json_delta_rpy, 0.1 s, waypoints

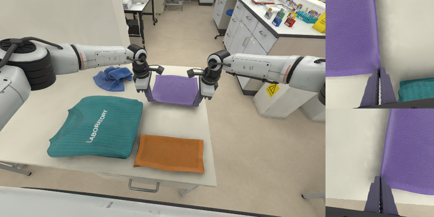R 590 -121 863, 7 11 -99, 100 -4 7, 3. L 603 122 863, 7 -10 -99, -100 -1 -7, 5. Base. Head 6 52. Camera 145 8 1365, 62 6 -78, 10 -100 0

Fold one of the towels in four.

{"right": {"position": {"x": -33.9, "y": -1.7, "z": 1.0}, "rotation": {"roll": -0.1, "pitch": 0.1, "yaw": -0.9}, "grip": 0.00}, "left": {"position": {"x": -37.7, "y": -2.0, "z": 0.7}, "rotation": {"roll": 0.2, "pitch": 0.5, "yaw": -0.1}, "grip": 0.05}, "base": {"forward": -0.5, "left": 0.0, "turn_left": 0.0}, "head": {"pan": 0.5, "tilt": 0.1}}
